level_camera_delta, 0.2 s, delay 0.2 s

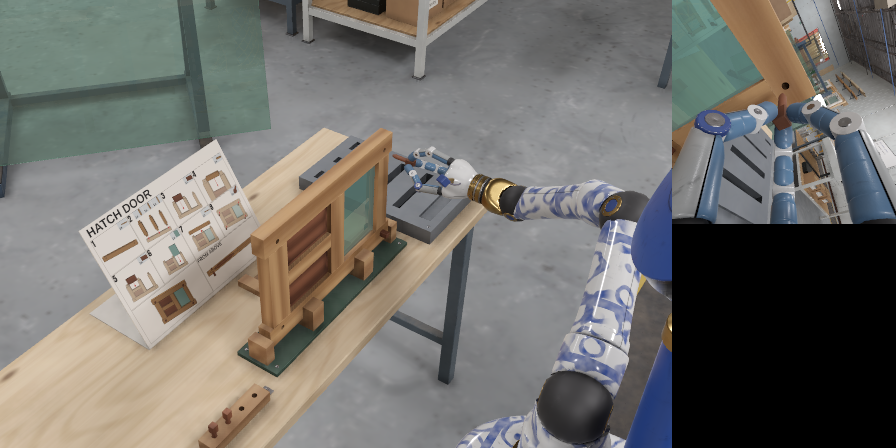R 170 1027 1482, -81 0 59, 51 -50 70, 11, tips 0 -15 146, 10 5 145, -12 6 146. Base. Camera 1286, 0 63 78, 100 0 0

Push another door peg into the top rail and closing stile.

R484496511500500500489t499513494i496497497m511487491 B500500500
